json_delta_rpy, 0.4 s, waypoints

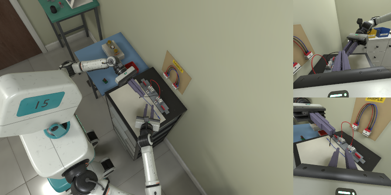R 522 -49 73, 60 66 -46, 74 -67 0, 24. L 511 20 134, 18 -96 -22, -98 -18 0, 3. Base. Camera 191 -350 1128, 30 31 -90, 83 -56 8

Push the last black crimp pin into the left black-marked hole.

{"right": {"position": {"x": -40.5, "y": 44.4, "z": -3.0}, "rotation": {"roll": 4.0, "pitch": 0.1, "yaw": 0.8}}, "left": {"position": {"x": 0.2, "y": 0.1, "z": 0.6}, "rotation": {"roll": 0.5, "pitch": 0.4, "yaw": 0.1}, "grip": 0.05}, "base": {"forward": -0.1, "left": 0.0, "turn_left": 0.0}}
